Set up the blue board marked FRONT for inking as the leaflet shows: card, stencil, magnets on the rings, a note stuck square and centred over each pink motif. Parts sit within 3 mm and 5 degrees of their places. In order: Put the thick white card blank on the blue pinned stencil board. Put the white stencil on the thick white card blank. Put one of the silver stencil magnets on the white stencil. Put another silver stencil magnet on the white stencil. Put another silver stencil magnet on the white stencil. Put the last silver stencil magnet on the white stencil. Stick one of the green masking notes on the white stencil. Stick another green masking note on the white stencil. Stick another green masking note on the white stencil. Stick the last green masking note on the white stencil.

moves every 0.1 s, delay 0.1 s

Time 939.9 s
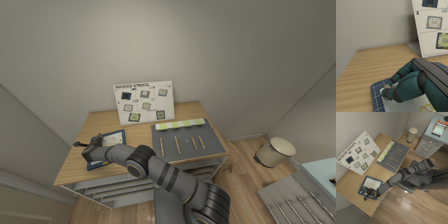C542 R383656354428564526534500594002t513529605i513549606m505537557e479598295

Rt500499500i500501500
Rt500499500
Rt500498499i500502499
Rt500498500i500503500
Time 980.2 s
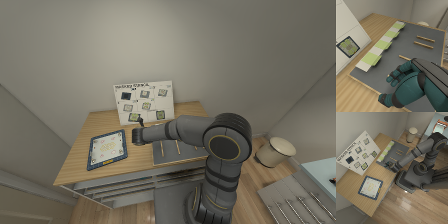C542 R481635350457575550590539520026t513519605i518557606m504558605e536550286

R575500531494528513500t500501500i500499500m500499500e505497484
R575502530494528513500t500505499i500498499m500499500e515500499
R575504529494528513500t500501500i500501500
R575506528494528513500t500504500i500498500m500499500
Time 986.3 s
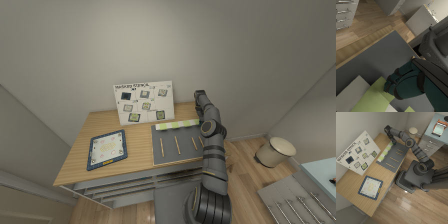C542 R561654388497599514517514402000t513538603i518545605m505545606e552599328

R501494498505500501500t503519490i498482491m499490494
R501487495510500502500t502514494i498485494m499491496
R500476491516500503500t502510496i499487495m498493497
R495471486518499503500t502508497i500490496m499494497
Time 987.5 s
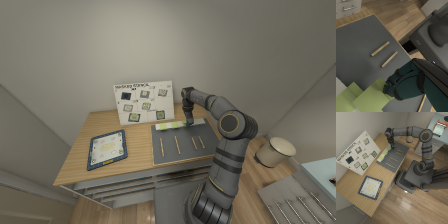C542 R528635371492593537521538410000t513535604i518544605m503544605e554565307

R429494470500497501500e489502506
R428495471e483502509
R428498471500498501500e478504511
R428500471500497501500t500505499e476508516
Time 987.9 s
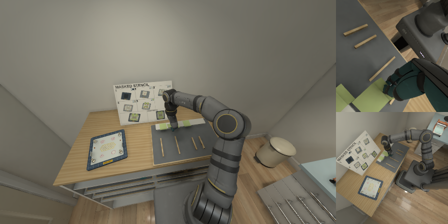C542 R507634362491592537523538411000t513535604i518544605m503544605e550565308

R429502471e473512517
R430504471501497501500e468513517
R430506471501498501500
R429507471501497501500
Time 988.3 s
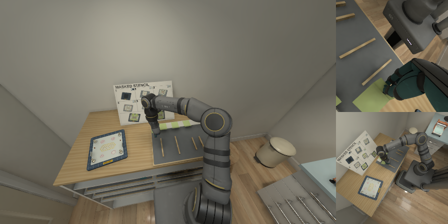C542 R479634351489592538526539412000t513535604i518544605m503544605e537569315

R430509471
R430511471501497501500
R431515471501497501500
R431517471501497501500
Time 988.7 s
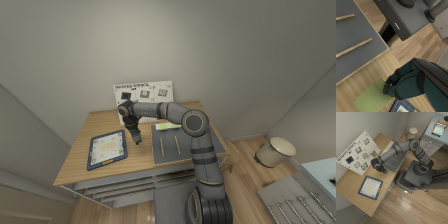C542 R458637342488592538528540413000t513535604i518544605m503544605e525573317

R433521472501497501500
R437523474501497501500
R446525478501497501500
R457523482
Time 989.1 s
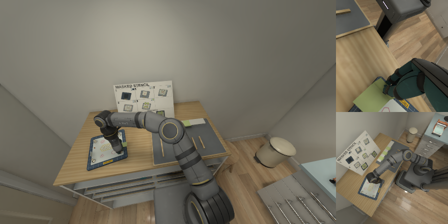C542 R432645331487592538532540414000t513535604i518544605m503544605e500586314

R473515490501498501500
R488507496501499501500
hold
hold
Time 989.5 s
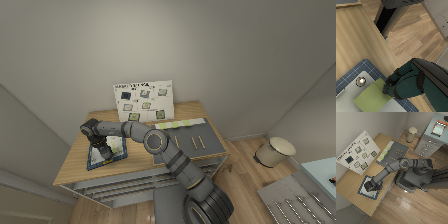C542 R422650327486591538533541415000t513535604i518544605m503544605e493591310

hold
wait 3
R502498501
hold
hold
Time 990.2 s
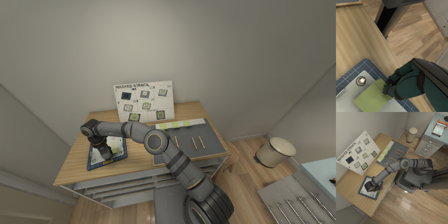C542 R422650327485591539533541415000t513535604i518544605m503544605e494591311

hold
hold
R500503501502498501500
R500507500504497501500
R500509500504497501500
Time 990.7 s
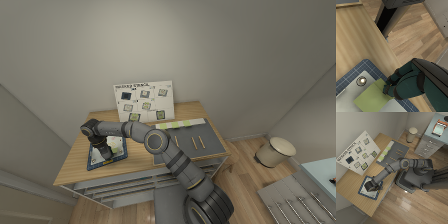C542 R422650327485591539533542416000t513535604i518544605m503544605e494591311

R501509499
R502509498
R503509497
R503509497
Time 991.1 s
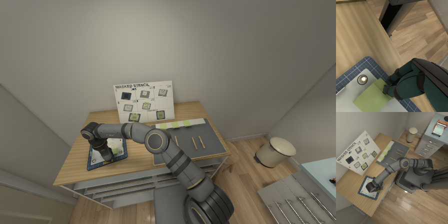C542 R422653327483589542535545418000t513535604i518544605m503544605e494591311

R502509497
R502509498
R501508498
R501505499
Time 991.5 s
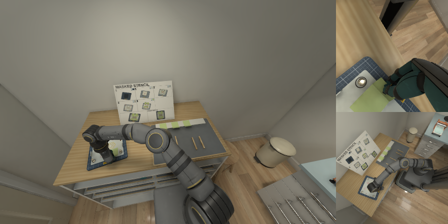C542 R423657326483589542535545418000t513535604i518544605m503544605e495591312

hold
hold
hold
Rt500503499i500498499m500499499
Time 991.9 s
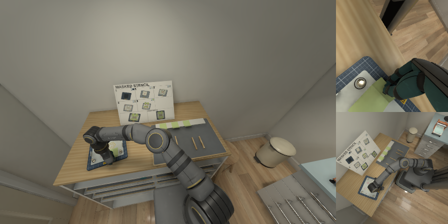C542 R423658325483589542535545418000t513535604i518544605m503544605e495591312

R502499499t500501500i500501500m500500501
R502498498t500499500m500501500
R503497497t500498500i500502500m500502500
R503495495t500498500i500502500m500503500
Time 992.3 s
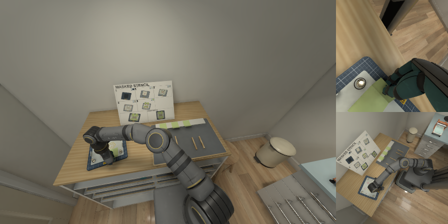C542 R423658325483589542535545418000t513533605i518545605m503545606e495591312

R504493493t500498500i500503500m500503500
R504491492t500492499i500508500m500509499
R504488493i500508500
R503480495t500494500m500506500
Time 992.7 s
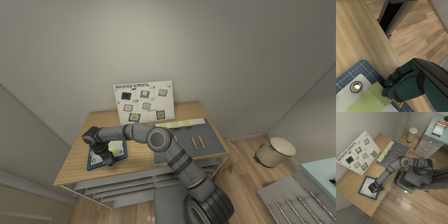C542 R424656323483589542535545418007t513529605i518549605m503549605e496589312

R502473497
R501477499
R501487500
hold
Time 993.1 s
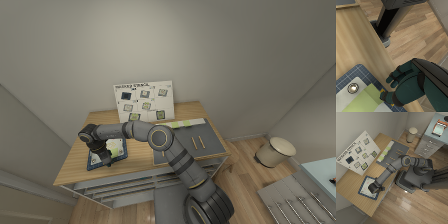C542 R424648322483589542535545418019t513523605i518555605m503555605e497585311

hold
hold
R515493506501501500500i500501500
R530486513502502501500
R548480522504503501500
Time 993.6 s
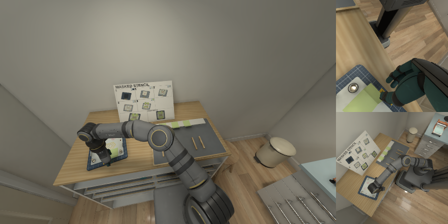C542 R427647322483589542535546418020t513523605i518555605m503555605e501582312

R558479527504504501500
R564482530504504501500
R566484531504504501500
R568488532504503501500
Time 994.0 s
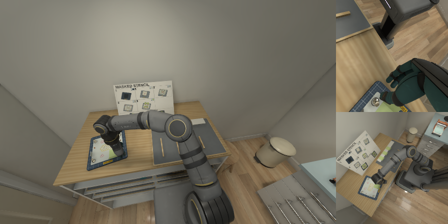C542 R445640332483586548530550419020t513523605i518556605m503555605e520570313

R568490532504503501500
R569493532503503501500
R569495532503504500500
R569498532503504500500
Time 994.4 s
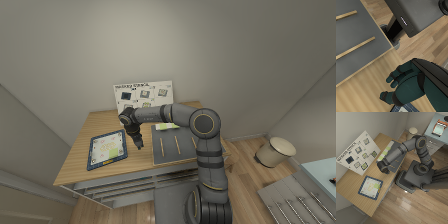C542 R468637343483584552526555421020t513523605i518556605m503555605e538562308

R568500532503504500500e539491482
R568501532503503501500
R568503532504503501500
R568505532504503501500
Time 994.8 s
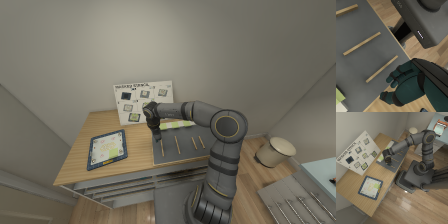C542 R489637352485582555523558421020t513523605i518556605m503555605e548560303

R568507531504504500500
R568510532504504500500
R567513531504504501500
R565516531504504501500
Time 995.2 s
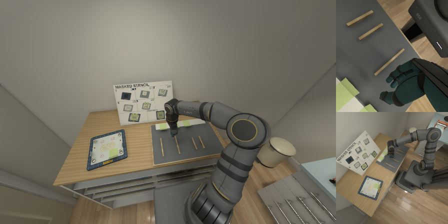C542 R515640365486579560518562424020t513523605i518556605m503555605e560561298

R562518529504504501500
R554519525504504501500
R544519520504503501500
R527513512
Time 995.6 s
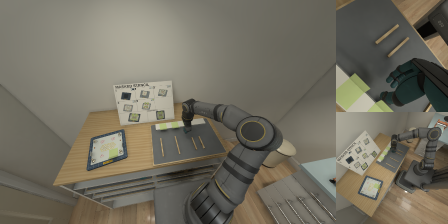C542 R535646375487576564514565426020t513523605i518556605m503555605e568565298

hold
hold
hold
hold
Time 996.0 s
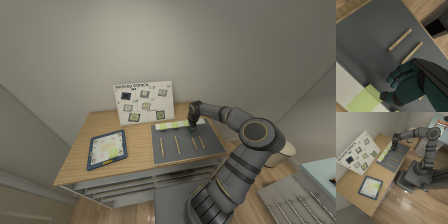C542 R540648377488574566513567427020t513523605i518556605m503555605e569566299

R500500501
R499503504t500502500i500499500
R499509509t500506499i500498500m501498500
R498513513t500503500i500499500
R498516515t500502500m500499500
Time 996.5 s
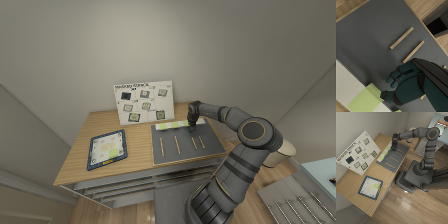C542 R540651379488575566513567427015t513527604i518554605m504554605e569568301

R498514514t500505498i500497499m500498499
R498512511t500499500i500498500m500499500
R499507507
R500504504
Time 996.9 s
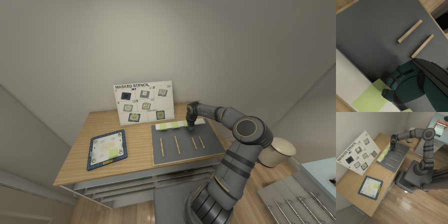C542 R539655383488575566513567427012t513528604i518553605m504552605e569571305

hold
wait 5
R499500500
hold
hold
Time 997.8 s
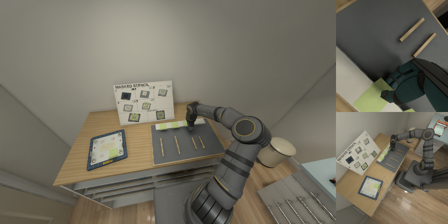C542 R539655383488574566513567427014t513526604i518553605m504552605e569572306

hold
Rt500503500i500498500m500497500
Rt500505500i500496500m500495500
Rt500505500i500496500m500495500
Rt500505500i500496500m500495500
